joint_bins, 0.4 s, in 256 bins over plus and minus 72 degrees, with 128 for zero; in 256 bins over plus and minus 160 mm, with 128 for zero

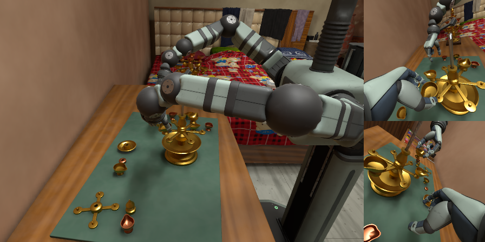R joints 130 29 37 87 14 -36 -64, 562 -120 137, -11 7 -99, 56 83 0, 35, tips 13 6 105, 12 72 106, 5 36 62, -8 34 55. L joints 117 33 63 75 34 -51 -61, 547 89 182, -39 -32 -86, -62 79 -1, 22, tips 12 -15 104, 12 -62 105, 6 -38 53, -8 -36 48. Torso joints 617. Base. Camera 508 693 547, -2 -87 -50, -100 1 2

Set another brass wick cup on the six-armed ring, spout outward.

128 128 128 128 128 128 128 113 128 128 128 128 128 128 128 128 128 128 128 128 126 130 129 136 126 135 129 23 128 128 128 128 128 128 128 128 128 128 128 128 128 128 128 128
